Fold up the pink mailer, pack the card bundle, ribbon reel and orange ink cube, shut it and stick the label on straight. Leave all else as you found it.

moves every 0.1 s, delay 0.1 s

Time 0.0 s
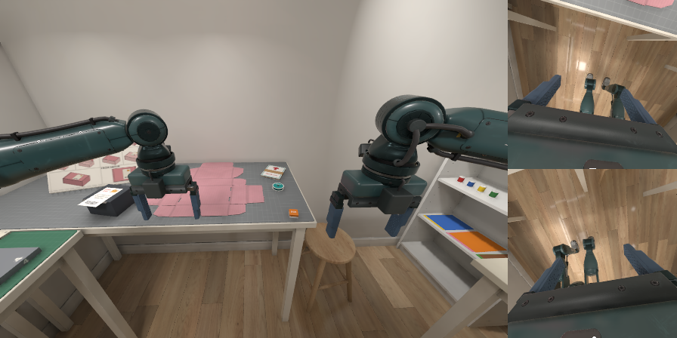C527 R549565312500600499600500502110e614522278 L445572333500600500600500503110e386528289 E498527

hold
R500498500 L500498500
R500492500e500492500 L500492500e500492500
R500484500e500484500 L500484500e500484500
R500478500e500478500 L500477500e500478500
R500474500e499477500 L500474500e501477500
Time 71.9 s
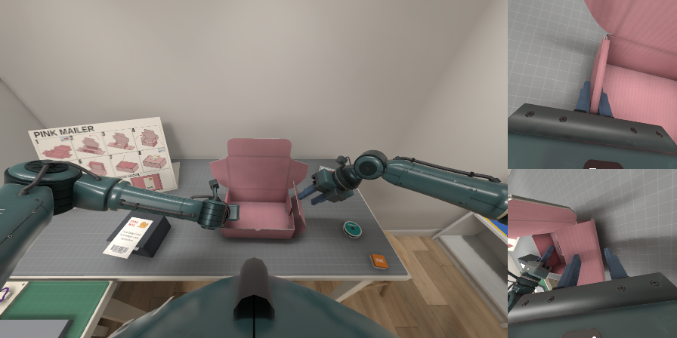C542 R536613340451585517586551497051e616555279 L470633345501581558600500498009e403556305 E500542

R474512506500500503500
R480515505500500503500
R489512502
R496506501
R500502501500500500500
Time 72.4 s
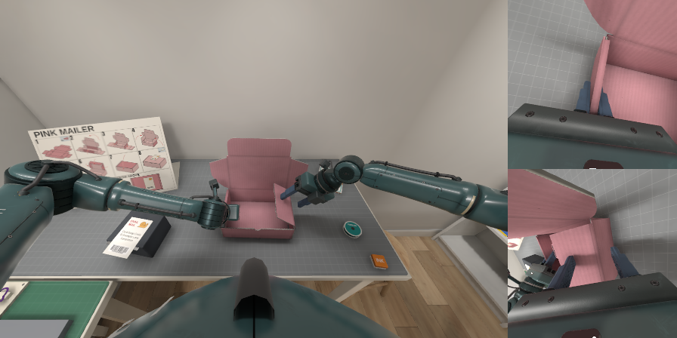C542 R528617341447583517584554497066e612558284 L470633345501581558600500498009e403556305 E500542

hold
hold
R496508501502502493495
R491514501504503487489
R491516500506503484500
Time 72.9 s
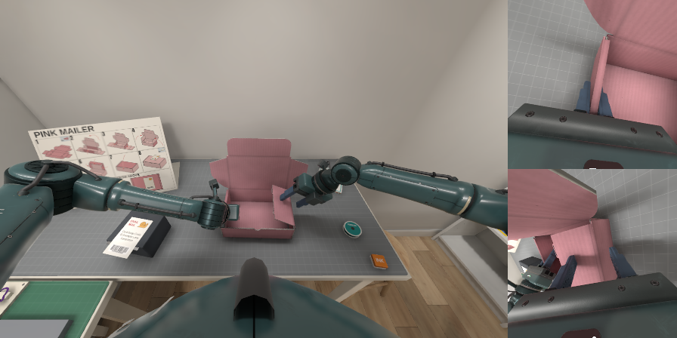C542 R526619341452585520587550497057e611558285 L470633345501581558600500498009e402556305 E500542

R494514500508503485493
R497514501509504485500
R500515502509504485493
R501516502509503486500
R502516501510502487491
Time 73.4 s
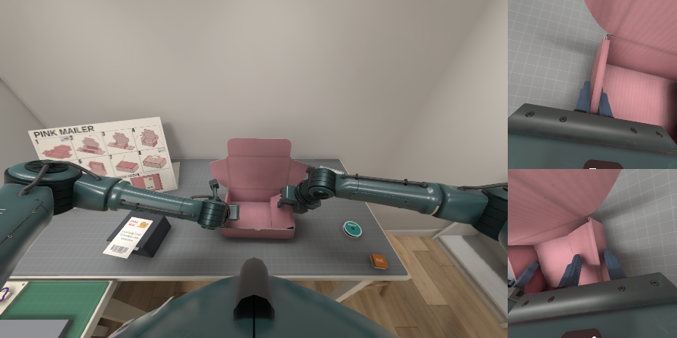C542 R525626342478591535597525496042e604560292 L470633345501581558600500498009e403556305 E500542

R504518501510502487500
R502518501510501487500
R502516501511501488500e485511507
R501512500512501490500e487510505
R501505500508500494500
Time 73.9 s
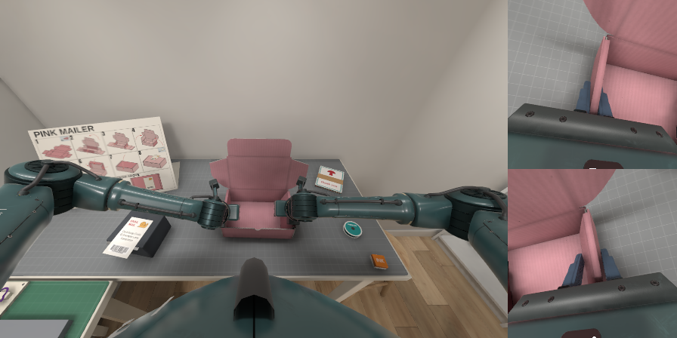C542 R526633342499585553600503496033e597565295 L470633345501581558600500498009e403556305 E500542

R501502500503500498491
R503500501
R506500501500500500482
R507499501
R507500501
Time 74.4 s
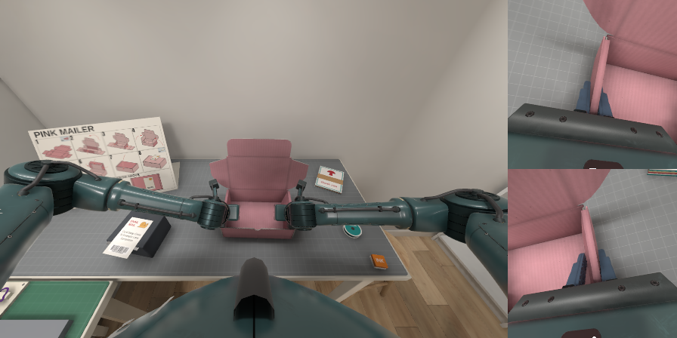C542 R528633341501582557600501496016e597567295 L470633345501581558600500498009e403556305 E500542

R504500501
hold
hold
R503501501500500498493
hold
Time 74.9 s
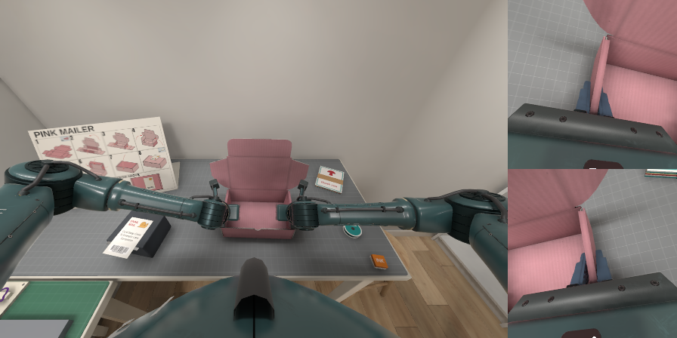C542 R528633341501582557600501496014e597566295 L470633345501581558600500498009e403556305 E500542

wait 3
R501501501500500500497
hold
hold
R501504502502500500500 L500507502504500499500
R501508503505500500500 L500509502505500499500
R501512504506500499500 L500511503506501499500
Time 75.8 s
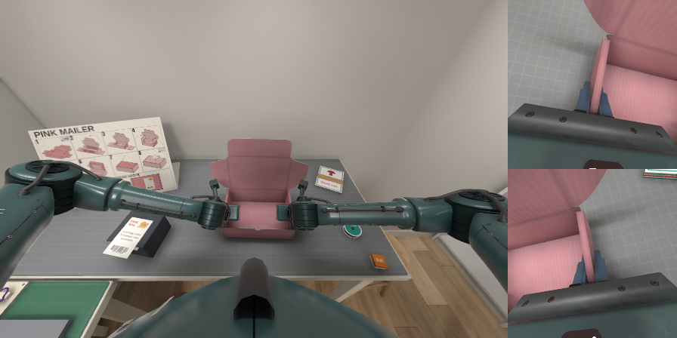C542 R529633342502581559600500496009e597567295 L470633345501580559600500498009e403557305 E500542

R501516504506500499507 L501514504507501499500
R501518505508500500500 L501515504508501499500
R501521505508499500500 L501517504508502499500
L501518504508502499500
R501522504506499500510 L501518503507502499503
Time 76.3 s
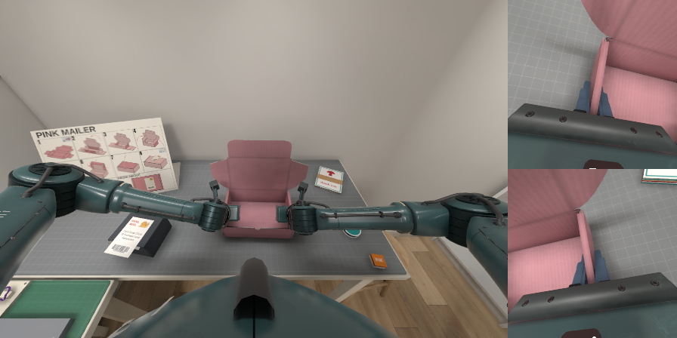C542 R529634344503578563600500496010e597569295 L470633347501578562600500498009e403558306 E500542

hold
R502522504505500499500 L500519503
hold
hold
R503522504505501499490 L499519503506500501497
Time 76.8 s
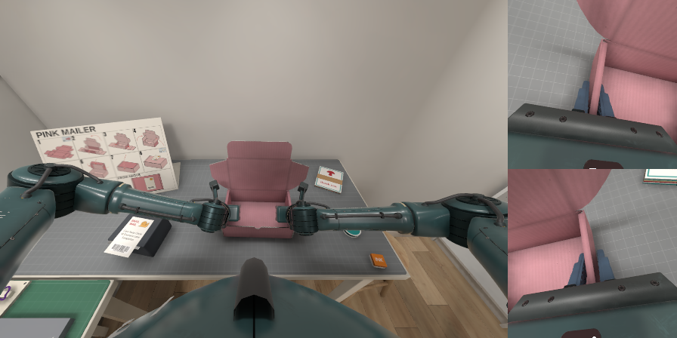C542 R528634344501577563600501497020e597569295 L471633347503578563600499497013e403558306 E500542

hold
hold
hold
hold
R502520503504500499505 L500518502504501500504
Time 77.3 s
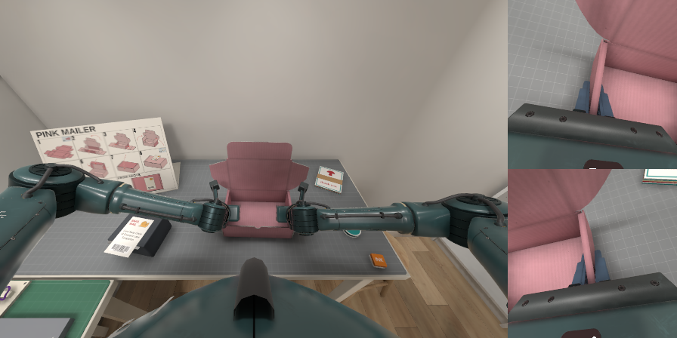C542 R529634344502577563600501496010e597569295 L470633347502578563600500497011e403558306 E500542

R501514501499500499500 L500511500499501500500
R501507499494501499500e498496504 L501505498494501500500e500494502
R501503500496501499500 L500501499496500500500
hold
hold
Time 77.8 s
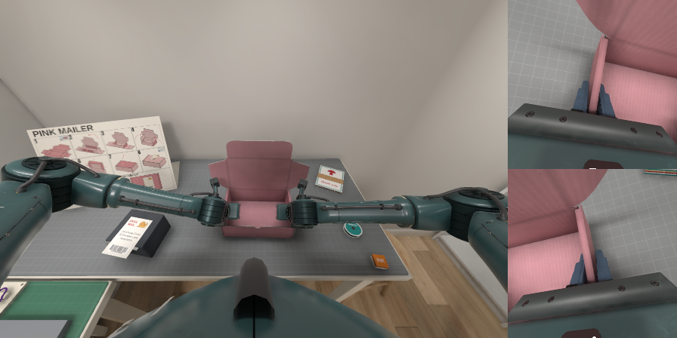C542 R529634341503583555600499496015e597566295 L471633344502583556600500496015e403555305 E500542

hold
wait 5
L500502500
hold
hold
R499487500497500501511 L500487500496500500512
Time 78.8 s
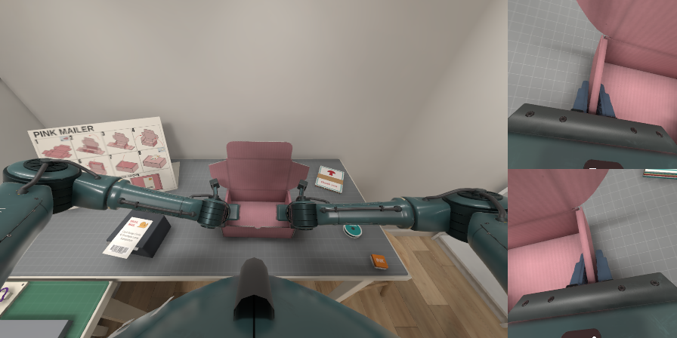C542 R529634342503582557600499496015e597566295 L471633345502582557600500496015e403555305 E500542

R499472501493499501525 L500471501492500501525
R500462502490499501500 L499462502490500501500
R504463500489500500523 L498463500490501501500e495471501
R520467503493503501500 L500465500494507500500e492472498
R537472506497505502515 L502467500498514499500
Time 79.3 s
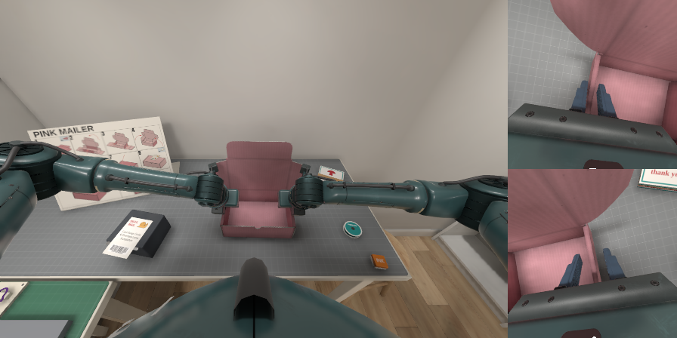C542 R530619342502589545600500496049e601556295 L470617345502589545600500495027e400542305 E500542

R548475508498506503500e533480474 L502471500500518498500
R548475509499507503511e532479472 L503473500501520498500
R548475509499507503500e527481472 L503474500501520498500
R548476509499507503510 L502474499501520499500
R548478512498508503500 L502475499501519499500
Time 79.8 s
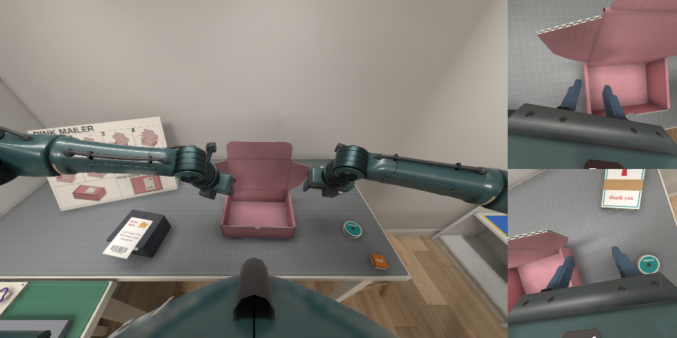C542 R552606345502591542599504485069e614548284 L472604344518589542594497465040e393535301 E500542

R546484517498508503511 L502475499501520499500
R538499528499507502500 L501475500501520498500
R528515538499507502511 L499476502501520498500
R519525543499508503500 L496478505501519499500
R515528544499508503510e482509524 L493480508501519499500
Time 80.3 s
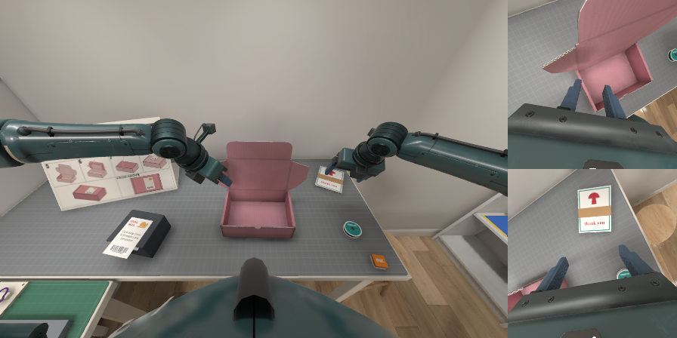C542 R574604360503592539595509471098e617547280 L472589344536587533573495432040e385529294 E500542

R514530544499507502500 L489485511501520498500
R514530545499507502503 L485491514501520498500
R513531545499507502500 L483496516501520499500
R512529541500506502500 L483499516501520499500
R507518525 L483500516501520499500
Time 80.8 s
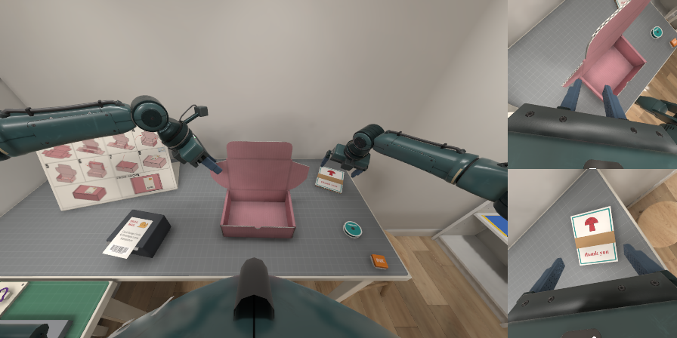C542 R583619382504593536590513458110e603554295 L465583351548586519545495411040e383532292 E500542

R502507509 L483501515501520498500
L483503515501520498500e507506507
Re500498500 L483508514501520499500
L486516512501519499500
L490522508501518499500
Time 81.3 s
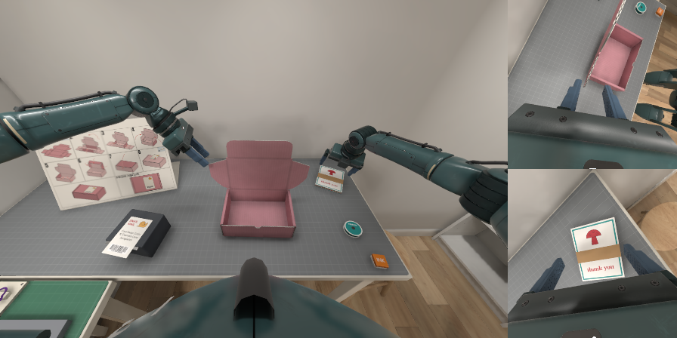C542 R584622387504593537589513457110e600554296 L456585359554584501510495401040e387536296 E500542

L494517504501511499500
hold
L500501500
hold
hold
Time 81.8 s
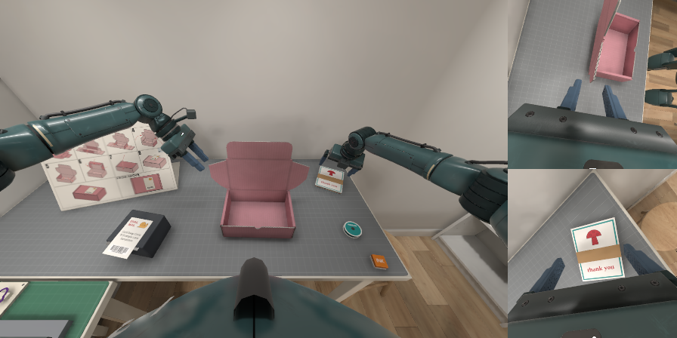C542 R584622387504593537589513457110e600554296 L454590360555583494497495400040e389540298 E500542

L500500500
L500499500
hold
L500499501
hold
hold
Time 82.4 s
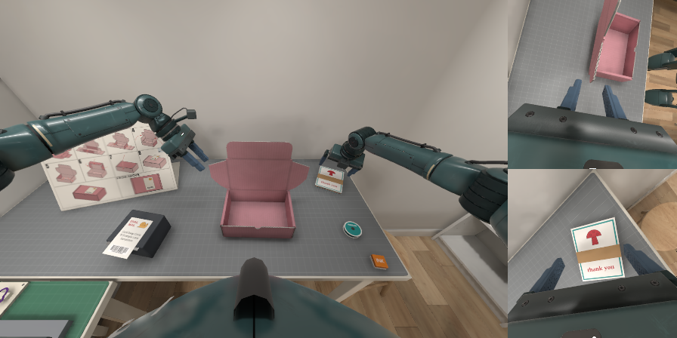C542 R584622387504593537589513457110e600554296 L454590360555584495497496400040e389539298 E500542

hold
R502518496500501501500
R504535494
R504536495
R500523499
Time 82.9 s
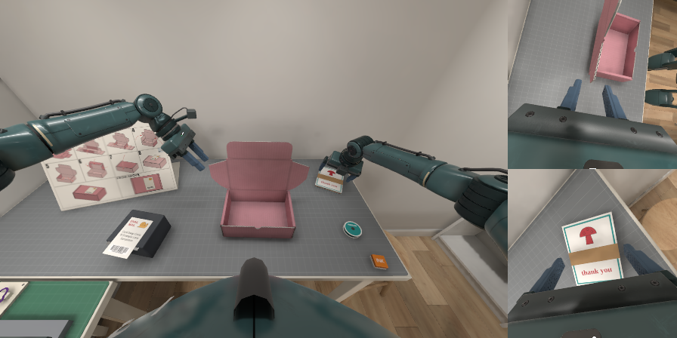C542 R585632385503593536589514456110e600558295 L454590360555584495497496400040e389539298 E500542

R497511501
R495504502
R493500503
R494500503
R496502502498501497500
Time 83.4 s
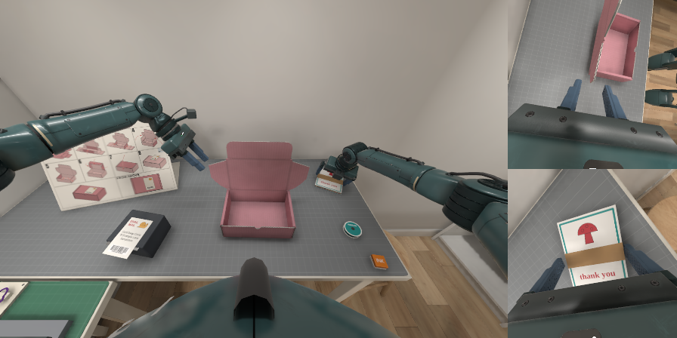C542 R583636386503593537589514456110e597561296 L454590360555584495497496400040e389539298 E500542

R498504501496501493500
R499504501496500491500
R500503500497500492500
R501502500498500495500
hold
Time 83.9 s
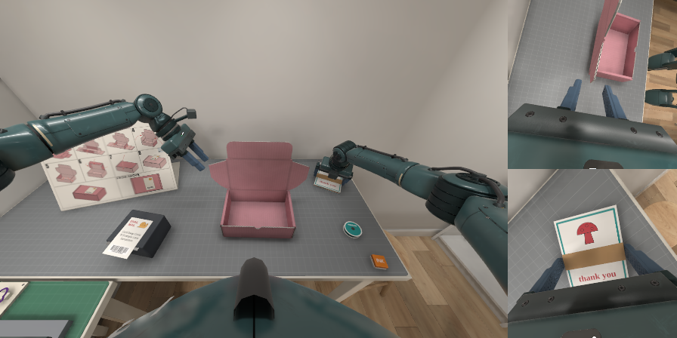C542 R582638386515594531589501455110e591561301 L454590360555584495497496400040e389539298 E500542

hold
R499500500500500500492
hold
hold
hold
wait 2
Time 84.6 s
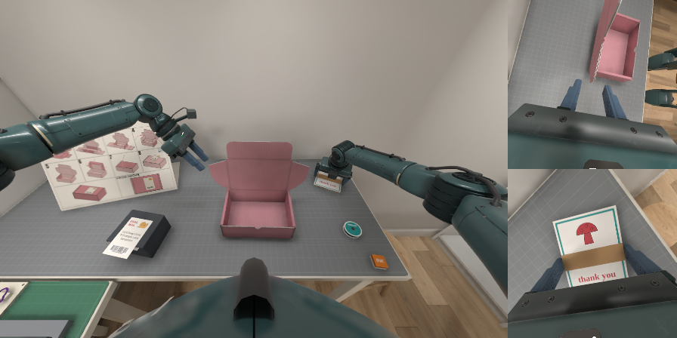C542 R582638386515594531589500455107e591561301 L454590360555584495497496400040e389539298 E500542

R500497499500499500500
R500481495500495500500
R501464490500490500500e527479489
R502463478500486500500
R503474465499483500500
R503484457499481500500
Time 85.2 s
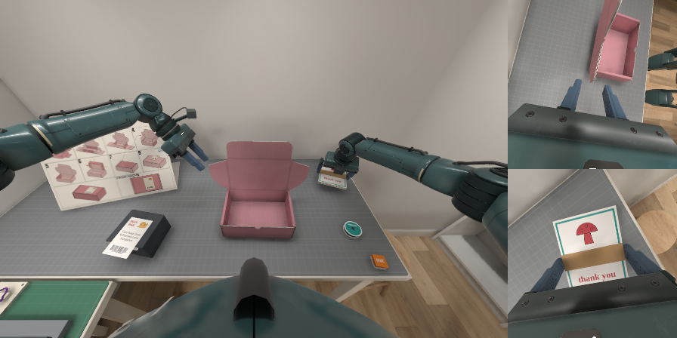C542 R582626382511594533594500467107e601554296 L454590360555584494497495400040e389539298 E500542

R503489455500480500500
R503492454500481500500
R503492453499481500500
R503492453499481500500e524488462
R503492454500480500500e521486462
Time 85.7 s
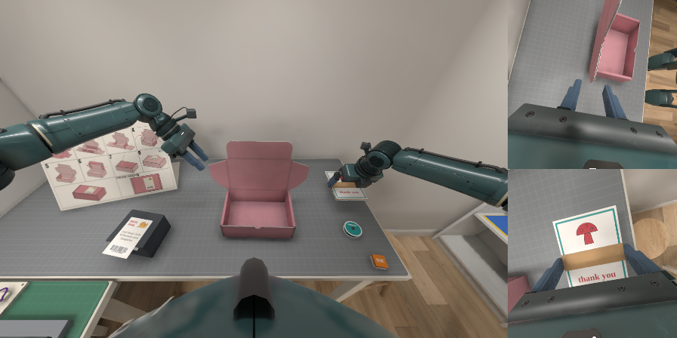C542 R583619358500594534600500501107e619549276 L454590360555584494497496400040e389539298 E500542

R503492454500480500500
R502493454500481500500
R494492456499481500500
R484493461499481500500
R470495476499481500500
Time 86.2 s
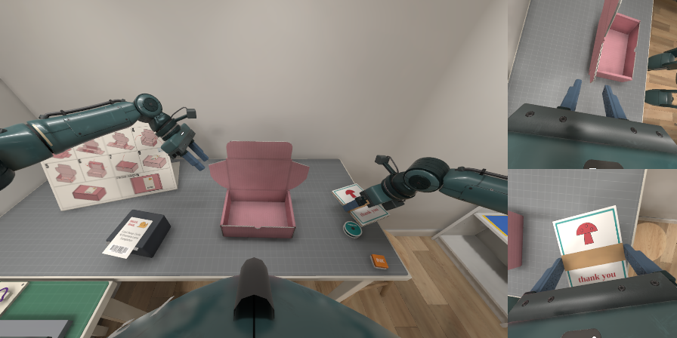C542 R582614332487594532592500539107e628543253 L454590360555584494497496400040e389539298 E500542

R458498492500481500500
R452500501500481500500
R452500504500481500500
R452499505500481500500
R452499504500481500500e483505537
